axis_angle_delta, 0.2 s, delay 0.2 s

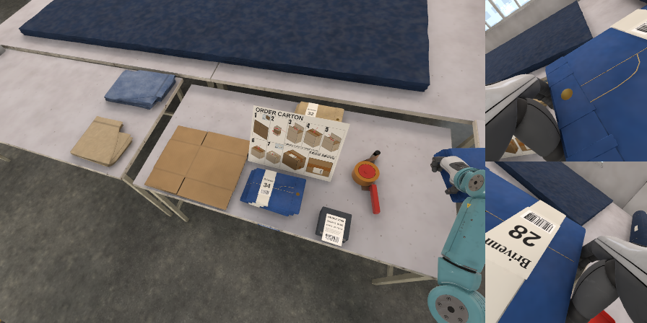R 741 -122 1112, 1 21 -98, 100 -8 -1, 60, tips 10 11 124, 19 85 126, 4 86 125. L 739 104 1111, 1 -21 -98, -100 -9 1, 61, tips 11 -9 124, 18 -86 125, 4 -86 125. Base. Camera 394 639 1850, 49 12 -87, 5 -99 -11

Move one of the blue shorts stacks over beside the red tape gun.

right position: -1.1 1.4 -2.2; rotation: 0.07 -0.17 0.98 1.6; gripper: 6.2; thumb: 0.5 -0.1 0.1; index: 0.2 0.1 0.0; middle: 0.0 0.0 0.0
left position: -1.4 0.0 -2.1; rotation: -0.18 -0.81 0.55 0.5; gripper: 6.1; thumb: 0.4 0.1 0.0; index: 0.3 0.1 0.1; middle: 0.0 0.0 0.0
base: 0.0 0.0 0.0
